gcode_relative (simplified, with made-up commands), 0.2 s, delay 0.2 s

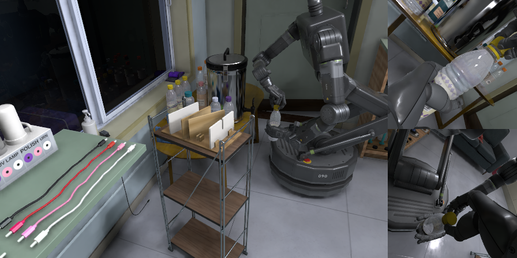R 266 69 552, 0 0 -100, -91 41 0, 23, tips 15 28 124, 24 67 125, 6 66 124, -10 42 56, -22 42 51. L 270 30 422, 8 -100 1, -100 -8 -3, 26, tips 17 -20 125, 23 -73 127, 4 -48 117, -12 -53 118, -29 -90 109. Base. Camera 531 1556 1278, 13 -85 -51, -99 -12 -6

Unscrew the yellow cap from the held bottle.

T1 G91 G1 X0.6 Y-0.5 Z0.6 A0.0 B0.1 C2.5 S8.7
T2 G91 G1 X-5.2 Y0.8 Z0.3 A0.0 B0.1 C-8.0 S11.2
